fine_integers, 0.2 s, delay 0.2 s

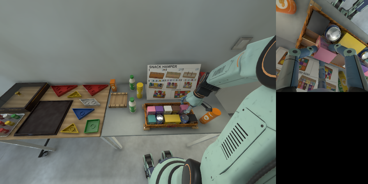R 312 -171 930, 1 5 -100, 11 99 5, 38, tips 0 -23 145, 25 15 146, -25 14 146. Base. Camera 49 199 1490, 62 -9 -78, -14 -99 0
31218,-17124,93037,1657,31297,745,3811,0,-2326,14516,2482,1458,14635,-2539,1428,14589,0,0,0

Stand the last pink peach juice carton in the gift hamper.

31239,-17099,91987,1648,31276,735,1435,0,-2109,14427,498,1129,13848,-548,1079,13876,-17,-10,-1
